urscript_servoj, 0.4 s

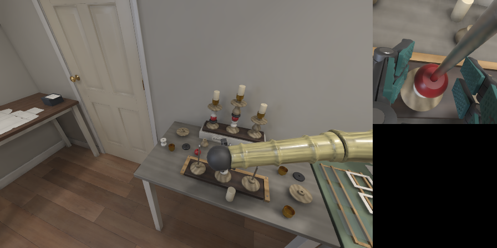R joints 99 32 71 130 -132 -94 -62, 654 -54 136, 65 -20 -73, -28 -96 1, 60. Torso joints 610. Base. Camera 136 20 695, 79 19 -58, 23 -97 0
servoj([1.7256, 0.5652, 1.2413, 2.2725, -2.3043, -1.6411, -1.0897])
rq_move(118)
set_torso([0.610])
set_base([0.000, 0.000, 0.0000])

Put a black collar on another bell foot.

servoj([1.7650, 0.5572, 1.3007, 2.2903, -2.2154, -1.7025, -1.0734])
set_base([0.000, 0.000, 0.0003])
